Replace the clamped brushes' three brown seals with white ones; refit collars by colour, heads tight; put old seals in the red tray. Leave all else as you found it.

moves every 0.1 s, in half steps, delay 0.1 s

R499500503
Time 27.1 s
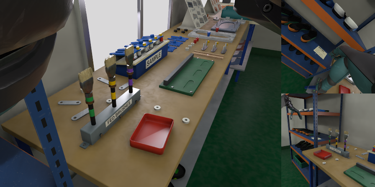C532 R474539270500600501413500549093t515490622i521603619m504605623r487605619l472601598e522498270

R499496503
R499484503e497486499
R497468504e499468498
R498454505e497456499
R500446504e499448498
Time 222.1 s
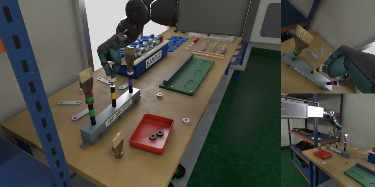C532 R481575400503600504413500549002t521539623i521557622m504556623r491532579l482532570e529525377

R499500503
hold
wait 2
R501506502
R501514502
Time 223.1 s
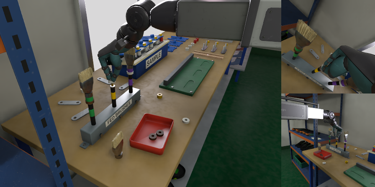C532 R481579400503600504413500549002t521539623i521557622m504555622r491532579l482532570e529527377

R499518503t495501499i499499500m501505502
R499516503t495501499i499498499m501505502
R499512503t495501499
Rt496502500i500497499m499503501
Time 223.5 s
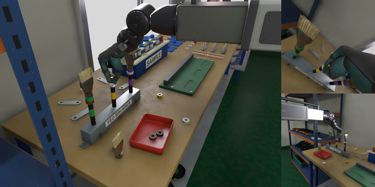C532 R481581400503600504413500549003t516539622i521557622m505558624r491532579l482532570e529530377

hold
hold
R499512503
R499516503
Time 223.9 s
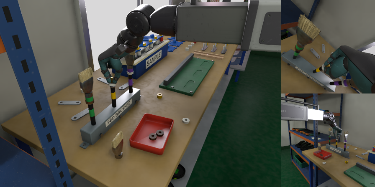C532 R481582400503600504413500549003t513540622i521556621m504559624r491532579l482532570e528530377

R502518504
R502520504t501502500i500498500m500496499
R502524504t502502499i500494498m500494498
R502526504t502503499i500491497m500492498
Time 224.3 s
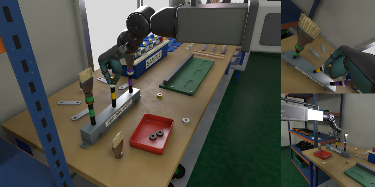C532 R481583400502600505413499549001t513539622i521554621m504556622r491532579l482532570e528531377

Rt502505498i499491497
Rt503506498
Rt503507498
hold
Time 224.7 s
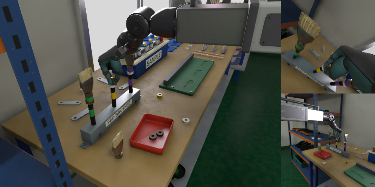C532 R481583400502600505413500549000t513539622i521551620m504552621r491532579l482532570e528531377

R502520504t501501500i500505501m500499500
R502510504i500502500
R502500504t500499500i500499500m500501500
R502488504i500499500
R502476504t500498500m500502500
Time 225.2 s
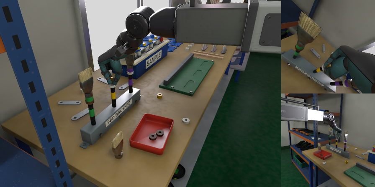C532 R481583400503600504413500549000t513538622i521553620m504553621r491532579l482532570e528530377

R504468503t500498500i499500500
R504466503t500496500i499501500m500503500
R510456497t501493500i500507501m500508500
R520444491t501491500i502513502m501513501
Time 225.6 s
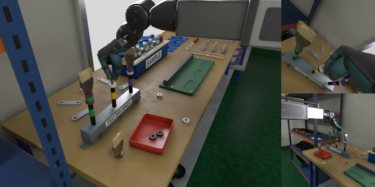C532 R481577400503600504413500549004t513536622i520555621m504555621r491532579l482532570e529526377

R536436487t502490500i503514501m502513501
R552438490498500501500i502510501
R567450514
R573464542i501502500
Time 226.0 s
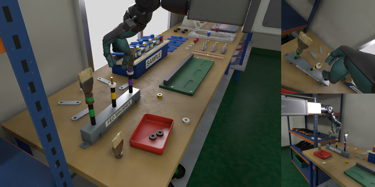C532 R488565398502600504413500549028t515525622i523569623m505569622r491532579l482532570e536516375

R578478567m501501500
R576486579498500501500
R572494586
R569502588
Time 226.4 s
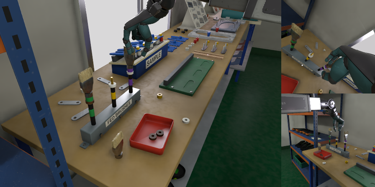C532 R504559409501600503413500549032t515524622i524571623m506571622r491532579l482532570e550511384

R566516587497500499500
R564532584
R556554572
R547574561500502500500
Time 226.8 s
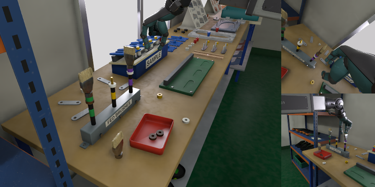C532 R518562427501600501413500549032t515524622i524571623m506571622r491532579l482532570e562514399

R533592544
R520602528
R509608513500500500500
R504608507498500501500
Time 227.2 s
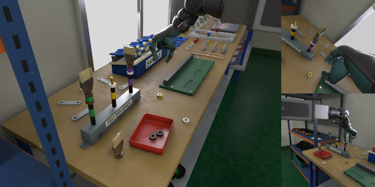C532 R526580436501600501413500549032t515524622i524571623m506571622r491532579l482532570e568528407

R501606502
R498598501
R498584501
R498570501
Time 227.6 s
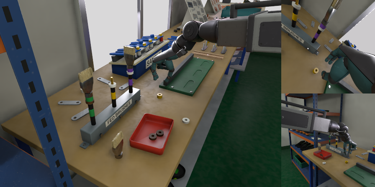C532 R526604437500600500413500549032t515524622i524571623m506571622r491532579l482532570e568550408

R500554500
R500538500498500501500
R500520500
hold
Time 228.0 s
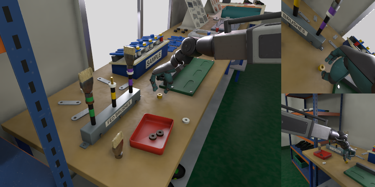C532 R526614437500600500413500549032t515524622i524571623m506571622r491532579l482532570e568556408

R498500501
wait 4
R499508498
R499516494
R499518494
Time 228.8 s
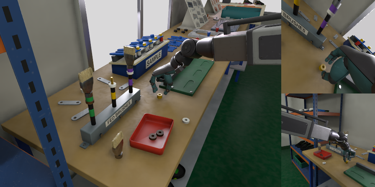C532 R526615436500600500413500549032t515524622i524571623m506571622r491532579l482532570e568558408

R500516496
R499512498
R500508500
R500504500
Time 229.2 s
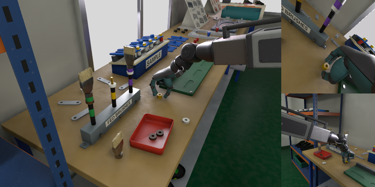C532 R526618435500600500413500549032t515524622i524571623m506571622r491532579l482532570e568560408

hold
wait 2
Rt500503500i500499500m500498500
Rt500505500i500495500m500496500
Ri500492500
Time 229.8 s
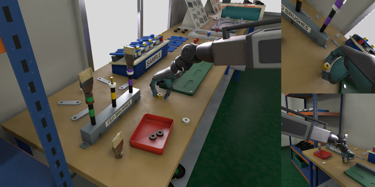C532 R526619435500600500413500549028t515526622i524569623m506569622r491532579l482532570e568560407

Rt500504500i500497500m500496500
Rt500504500i500497500m500496500
Ri500498500
Rt500501500i500501500m500501500
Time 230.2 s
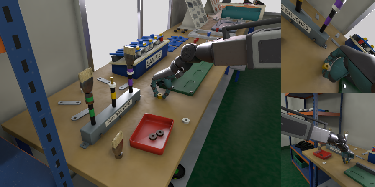C532 R526619435500600500413500549018t515531622i524564623m506565622r491532579l482532570e568560407

Rt500505498i500498499m500498499r500499497l501500499
Rt501510497i499495499m500495499r500499496l501499496
Rt501511496i499494499m500494498l502499496
Rr500499496l502499496
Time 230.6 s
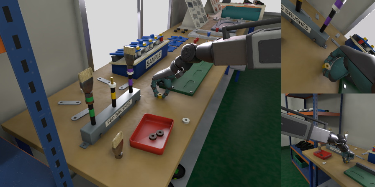C532 R526619435500600500413500549015t515533621i523563623m507564622r491531576l483531567e568560407

Rt501509497r500499496l502500496
Rm499495498r500499496l501499496
Rr500499496l501499496
Rr500499496l500499496
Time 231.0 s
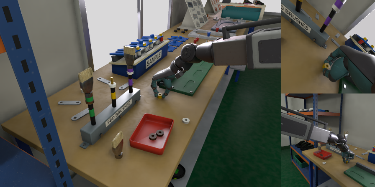C532 R526619435500600500413500549015t515534621i523563623m506564622r491530573l484530562e568560407

R498490501r500499496
R498472501r500499496
R498446501i499495499r500499496l500501499
R500422500
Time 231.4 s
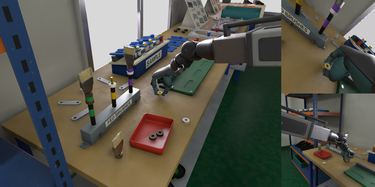C532 R526615435500600500413500549015t515534621i523563623m506564622r491529569l483530559e568558407

R501404502t500509497r500500496l500501499
R501394502
R498390501
R497390499r500500497
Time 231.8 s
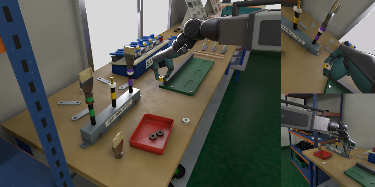C532 R526594435500600500413500549015t515534621i523563623m506564622r492528566l483531557e569542407

R494390494
R492390486
R488402470
R482422455
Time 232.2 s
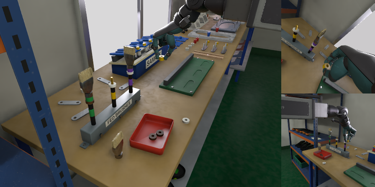C532 R525571433500600500413500549015t515534621i523563623m506564622r492528565l483531557e569524405

R471452438
R462486423
R448508417
R430518422
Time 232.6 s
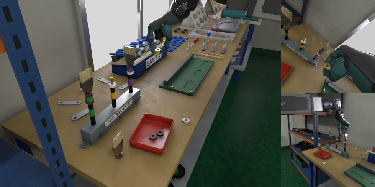C532 R519563419500600500413500549015t515534621i523563623m506564622r492528565l483531557e565515394

R413520436
R401520449
R399516462
R402516471
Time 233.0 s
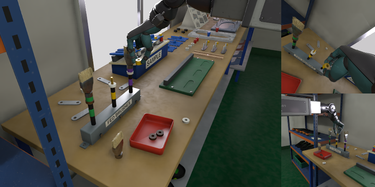C532 R501567406500600500413500549015t515534621i523563623m506564622r492528565l483531557e551517383

R413516479
R425518484
R446518489
R471522493
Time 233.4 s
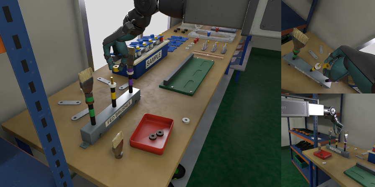C532 R484571401500600500413501549015t515534621i523563623m506564622r492528565l483531557e533520380

R490520499
hold
hold
hold
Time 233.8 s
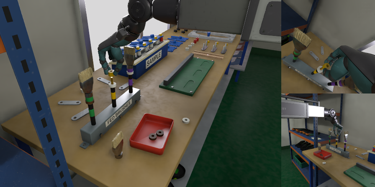C532 R481574401500600500413500549015t515534621i523563623m506564622r492528565l483531557e530523380

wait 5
R499504503
R499508503
R498510501t501508498i500494499r500501498
R498510501
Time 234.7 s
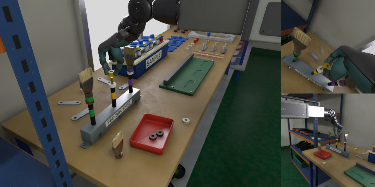C532 R481574401500600500413500549015t515534621i523563623m506564622r492528565l483531557e530524380

R499512503
R499512503t501510497m500494498
R499508503
R501506502
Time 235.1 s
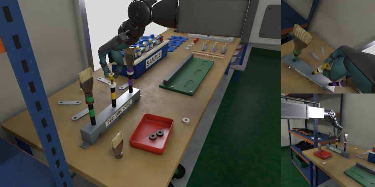C532 R481577401500600500413500549014t515533621i524562623m506563622r492529564l483531557e530526380

R501504502
Rt501509498m500495499
Rt501508498
Ri499496499m501496499
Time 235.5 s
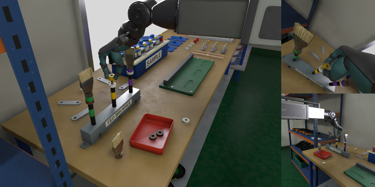C532 R481578401500600500413500549014t515533622i524562623m506563622r492529564l483531557e530526380

Rt501505498i499498499m501497499
R499508503t501504499i499499500m500498500r500501501l501500503
R499516503r500501502l501500505
R501520502t501509497i499496499m500496498l501500504
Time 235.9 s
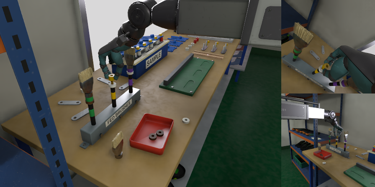C532 R481578401500600500413500549016t515532622i524562623m507563623r492529565l483531557e530527380

R500518500m500495498r500500498l501500501
R500514500t501506498m500496498
R499510503t501508497
R499506503t501511497i499495499m500495498r499500497l500500499
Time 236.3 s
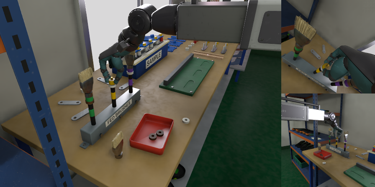C532 R481582401500600500413500549015t515532622i523562623m506563623r492529566l483531559e530530380

Rt501512496m500495498
Ri499495499
Ri499494499r500500498l501500500
Rt501508498i500496499m500496499
Rt500503500i500499500m500499500r500500499l501500500
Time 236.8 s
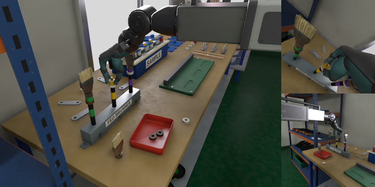C532 R481582401500600500413500549014t515533622i523562623m506563622r492529565l483531557e529530380

Rt500499500i500501500m500501500r500500501l500500501
hold
Ri500501500m500501500
Rt500499500i500502500m500501500r500500499
Rt500497500i500504500m500503500
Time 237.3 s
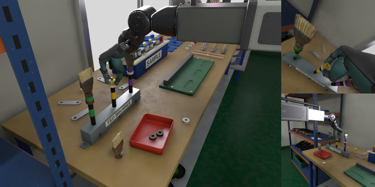C532 R481582401500600500413500549018t515531622i524563623m506565623r492529566l483531558e529531380

Rt500492500i500507500m500507500r500500503l500500502
Rt500494500m500506500l500499506
Rm500503500r499499506l500501506
Rr499500506l500501505
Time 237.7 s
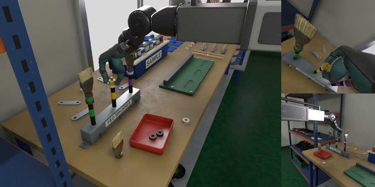C532 R481583401500600500413500549030t515525622i524569623m507571623r492529568l483530560e529531380

Ri500501500l500501503
R501498502r500501503l500500505
R501482502r500501503l500500505
R503462501500498500500l500501505
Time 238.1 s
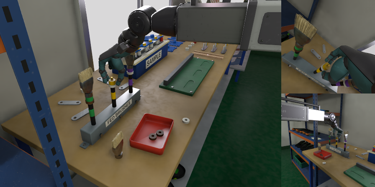C532 R481582401500600500413500549031t515524622i524571623m507571623r491529574l482531565e530530380

R518448492500496500500r500501502l500501502
R535444481500494500500r500501501l500501502
R542462464500494500500r500501501
R538488449500492500500
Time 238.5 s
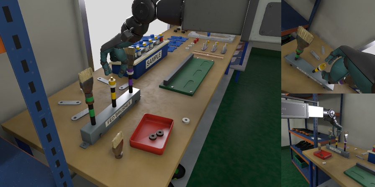C532 R484573399500600500412500547032t515524622i524571623m507571623r492531578l482532569e534523378

R526522431499492498500
R513544415499490498500
R500558409500490500500
R494562410500490500500
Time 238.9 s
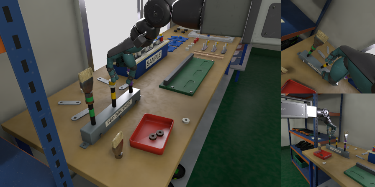C532 R490577382500600500409500541032t515524622i524571623m507571623r491531578l482532570e541527363

R491562416498492501500
R492560422497492499500
R492552436497492499500
R494546451498494501500
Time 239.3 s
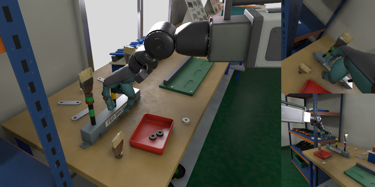C532 R489590365500600500406500535032t515524622i524571623m507571623r491531578l482532570e540537351

R497538470500496500500
R499530487
R499516498
hold
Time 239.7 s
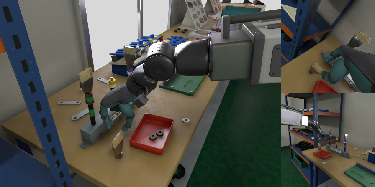C532 R488597359500600500406500533032t515524622i524571623m507571623r491531578l482532570e539542348

hold
hold
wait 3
R499516494
R501532486
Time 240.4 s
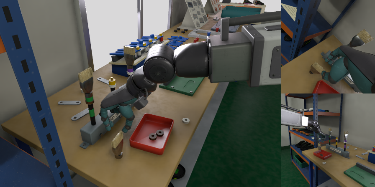C532 R488597359500600500406500533032t515524622i524571623m507571623r491531578l482532570e539542348

R500540484
R502538487
R502534495
R500528500
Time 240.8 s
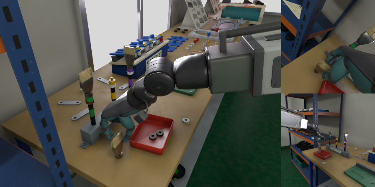C532 R488604356500600500406500533032t515524622i524571623m507571623r491531578l482532570e539548346

R498522501
R498514501
hold
R501502502
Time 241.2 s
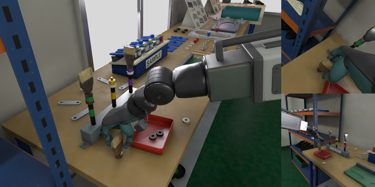C532 R488609355500600500406500533032t515524622i524571623m507571623r491531578l482532570e539552345

hold
hold
Rt500502500i500498500m500499500
Rt500505500i500495500m500495500
Ri500495500
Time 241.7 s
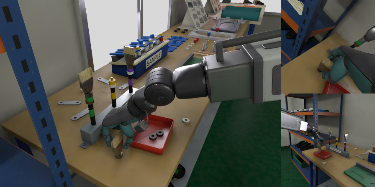C532 R488609355500600500406500533028t515526622i524569623m507570623r491531578l482532570e539552345

Rt500504500i500494500m500495500
Rt500504500i500494500m500495500
Rt500504500i500494499m500495500
Rt500504500i500495499m500495500
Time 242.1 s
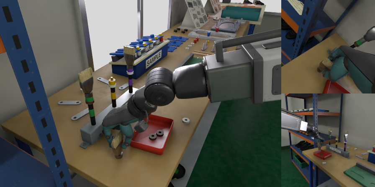C532 R488609355500600500406500533016t515531622i524562623m507563623r491531578l482532570e539552345

Rt500504500i500496499m500495500
Rt500499500i500503501m500495500
Rt501507498i499500500m500498499r500500499
Rt502514495i499496499m499495497r500499496l501500497
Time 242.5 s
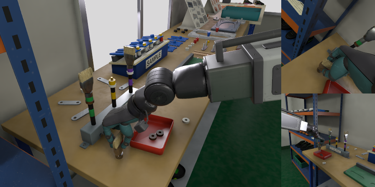C532 R488609355500600500406500533015t515531622i524562623m507560623r491531578l482532570e539552345

Rt502520492i499492498m499493496l502499496
R499498503t501517493m499491496r500499496
R499492503t501517494i499491498r500499496l502499496
R499484503t501516494m500490496r500499496l501499496
